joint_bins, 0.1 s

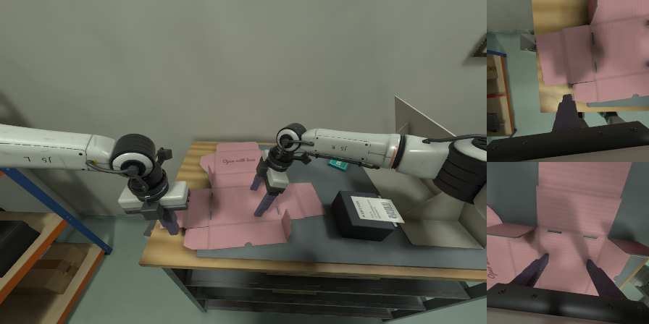R joints 84 25 -99 80 -81 65 -43, 511 -44 27, -2 30 -96, -100 -9 0, 95. L joints 108 44 -121 119 -87 68 -104, 386 188 65, 0 0 -100, 8 -100 0, 0. Torso joints 364. Base. Head 0 42. Camera 151 0 520, 74 0 -67, 0 -100 0

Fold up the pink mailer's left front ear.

128 128 128 128 128 128 128 190 126 127 125 127 125 124 128 0 128 128 128 128 128 128
